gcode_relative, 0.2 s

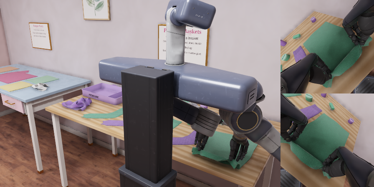R 424 -86 48, -30 6 -95, 94 17 -28, 0, tips 16 37 125, 22 52 126, 6 52 126, -13 47 121, -27 49 110. L 418 74 43, -27 -5 -96, -95 17 26, 0, tips 13 -35 126, 17 -51 125, 5 -49 126, -13 -47 122, -28 -49 109. Base. Camera -668 -458 751, 71 62 -32, 65 -76 -2

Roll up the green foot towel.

T1 G91 G1 X6.5 Y-0.1 Z-2.9 A-0.1 B3.5 C0.0 S0.0
T2 G91 G1 X7.4 Y-0.5 Z-1.2 A0.0 B3.4 C0.0 S0.0
